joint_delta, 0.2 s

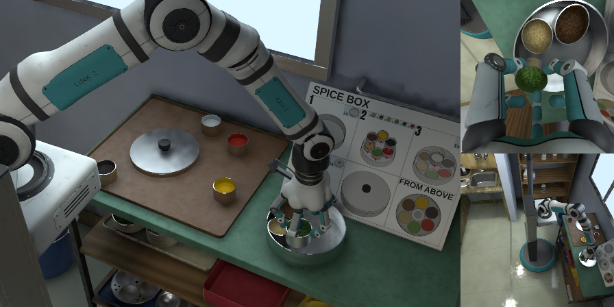R joints 51 54 91 0 34 23, 422 -444 99, 0 0 -100, 27 -96 0, 50, tips 0 -43 147, 29 -10 146, 16 22 108, -17 23 147, -26 -8 108. Torso joints 861. Base. Camera -487 -674 1101, 69 31 -65, 41 -91 0

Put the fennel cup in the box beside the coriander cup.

R500514493500493501485t500504499i496501499m500500500r504492497l500500500 B500500500
